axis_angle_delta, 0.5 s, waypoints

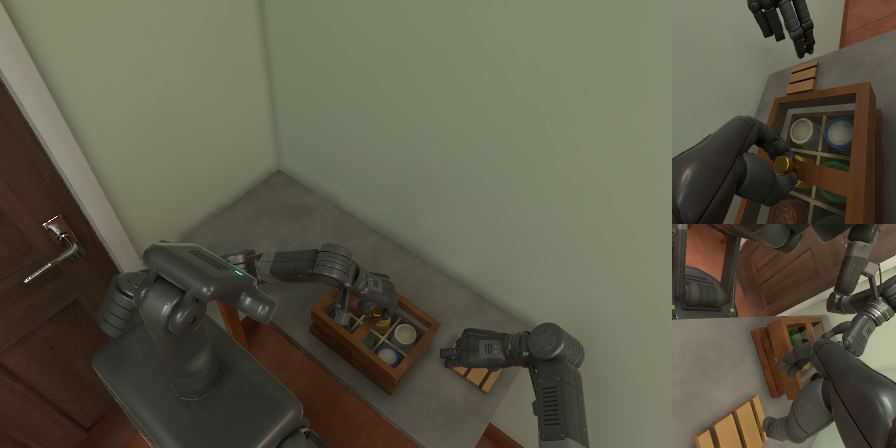R 449 -260 137, 25 18 -95, -58 82 0, 61, tips 15 8 124, 24 85 126, 6 85 125, -10 40 66, -21 39 60. L 421 -36 116, 5 7 -100, -67 74 2, 10, tips 15 -33 123, 24 -59 125, 6 -58 125, -10 -42 56, -22 -42 51. Camera -45 -315 1072, 49 42 -76, 66 -75 1

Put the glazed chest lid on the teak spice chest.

right position: 0.0 0.1 0.0; rotation: -0.03 -1.00 0.03 0.5; gripper: 6.2; thumb: 0.0 0.0 0.0; index: 0.0 0.0 0.0; middle: 0.0 0.0 0.0; ring: 0.0 0.1 0.0; little: 0.0 0.0 0.0
left position: 0.1 -0.2 -1.0; rotation: 0.61 0.61 0.50 2.3; gripper: 0.0; thumb: 0.2 -1.8 -0.6; index: -0.2 0.9 -0.4; middle: -0.1 0.8 -0.4; ring: 0.0 0.0 0.0; little: 0.1 0.0 0.0
